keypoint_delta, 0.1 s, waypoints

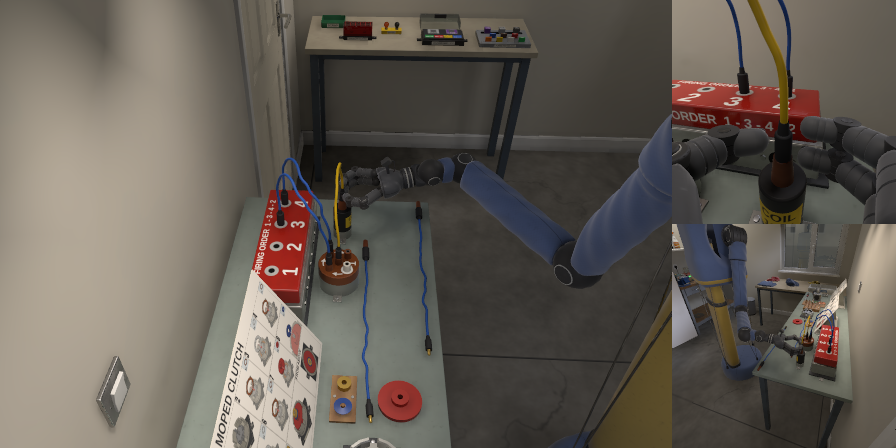R 6 1034 1300, -98 18 -13, -12 5 99, 27, tips 0 -25 158, 15 23 159, -15 24 160. Base. Camera 1193, -1 66 75, 100 1 0

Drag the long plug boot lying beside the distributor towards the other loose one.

R507499501501500495500501504t500498500i500502500m500502500 B500500500
